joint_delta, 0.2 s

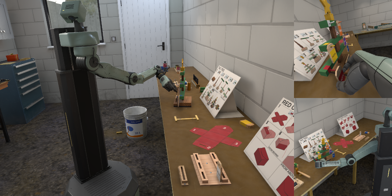R joints -98 57 40 -57 -109 154, 202 700 77, 59 41 -70, 58 -82 1, 20, tips 19 29 148, 20 84 150, 8 54 76, -13 51 67. Torso joints 476. Base. Camera 1334 -640 601, -71 63 -32, 68 73 -6

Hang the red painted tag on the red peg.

R503501498500506504485t500512497i501487497m500500501r500500500 B500500500
